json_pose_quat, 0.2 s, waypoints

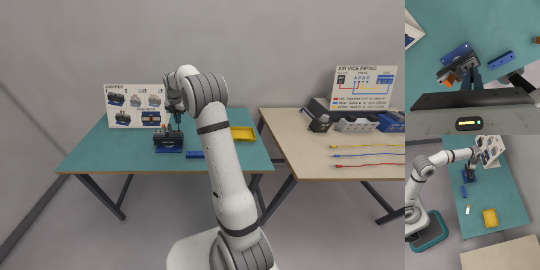R 675 68 189, 0 0 -100, -67 -74 0, 4. Base. Head -17 41. Camera 4 126 669, 72 -21 -66, -29 -96 0
{"arm": {"position": [0.675, 0.068, 0.189], "rotation": [0.001, 0.932, -0.362, -0.002], "gripper": 0.004}, "base": [0.000, 0.000, 0.000], "head": [-0.290, 0.722]}

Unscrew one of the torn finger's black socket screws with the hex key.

{"arm": {"rotation": [0.001, 0.822, -0.570, -0.002], "gripper": 0.000}, "base": [-0.001, 0.000, 0.000], "head": [-0.290, 0.721]}
